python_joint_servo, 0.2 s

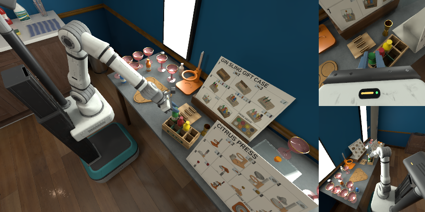R joints 58 15 116 60 19 -77, 417 -462 165, 55 -37 -74, -56 -83 0, 20. Torso joints 400. Base. Camera 9 -796 857, 40 47 -79, 77 -64 0
arm.servo_j([1.018, 0.266, 2.023, 1.045, 0.325, -1.341])
arm.gripper.move(0.020)
torso.move(0.400)
base.move(0.000, 0.000, 0.000)

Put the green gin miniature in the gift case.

arm.servo_j([1.018, 0.274, 2.029, 1.082, 0.318, -1.379])
arm.gripper.move(0.000)
base.move(0.000, 0.000, 0.001)
